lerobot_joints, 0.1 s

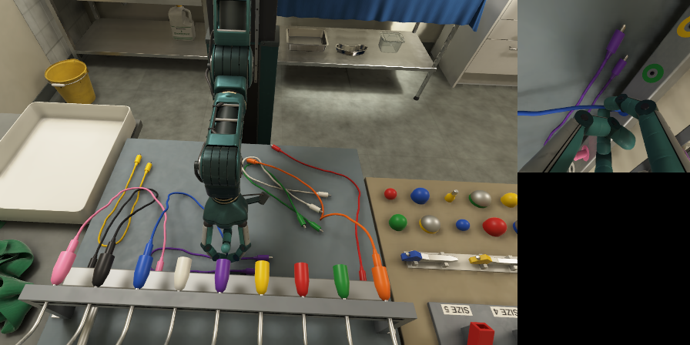R joints -1 23 70 0 -100 -2, 574 7 905, 54 2 -84, 84 3 54, 16, tips 0 30 106, 8 5 148, -8 5 148. Torso joints 824. Base. Camera 820 67 1526, -61 0 -79, -3 100 3
{"j1.pos": -0.5, "j2.pos": 22.8, "j3.pos": 70.4, "j4.pos": -0.2, "j5.pos": -100.4, "j6.pos": -1.7, "grip.pos": 11, "thumb_x.pos": 0.0, "thumb_y.pos": 29.8, "thumb_z.pos": 106.0, "index_x.pos": 8.2, "index_y.pos": 4.7, "index_z.pos": 147.8, "middle_x.pos": -8.4, "middle_y.pos": 4.9, "middle_z.pos": 147.9, "t1.pos": 824.1, "forward.pos": 0.0, "left.pos": 0.0, "turn_left.pos": 0.0}

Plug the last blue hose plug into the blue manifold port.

{"j1.pos": -0.6, "j2.pos": 23.5, "j3.pos": 69.2, "j4.pos": -0.2, "j5.pos": -99.9, "j6.pos": -1.6, "grip.pos": 14, "thumb_x.pos": 0.0, "thumb_y.pos": 29.7, "thumb_z.pos": 105.9, "index_x.pos": -11.2, "index_y.pos": -6.9, "index_z.pos": 132.2, "middle_x.pos": 11.0, "middle_y.pos": -6.8, "middle_z.pos": 132.5, "t1.pos": 824.1, "forward.pos": 0.1, "left.pos": 0.0, "turn_left.pos": 0.0}
